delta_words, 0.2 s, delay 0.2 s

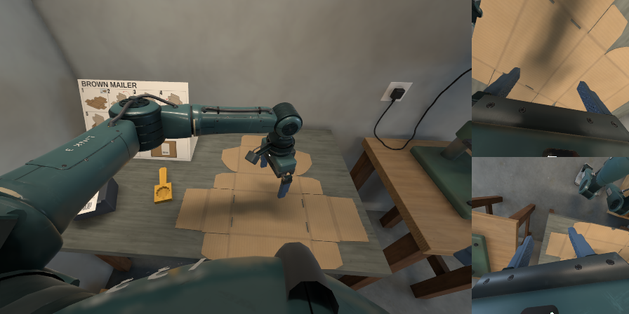R 411 343 119, 0 100 0, -93 0 -37, 66. L 109 466 364, -1 100 -1, -32 0 95, 110. Base. Head 15 46. Camera 589, 0 72 70, 100 0 0

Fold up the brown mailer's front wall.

R left 87 down 64 away 27 ccw 24 close 17 L left 8 down 83 away 34 cw 23
